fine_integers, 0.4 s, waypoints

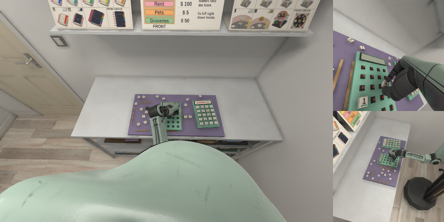R 559 133 936, 4 -16 -99, 94 -32 9, 6, tips 20 38 149, 21 74 150, 8 53 76, -14 52 67. Base. Camera 96 21 1754, 50 16 -85, 31 -95 0
55873,13260,93559,24362,17341,-876,636,2032,3809,14857,2095,7364,15009,827,5345,7603,-1373,5171,6696,0,0,0

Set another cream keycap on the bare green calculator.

55225,10418,93559,26793,13484,-1301,0,2236,5282,14450,2396,5868,14485,823,5304,7659,-1371,5175,6688,0,0,0
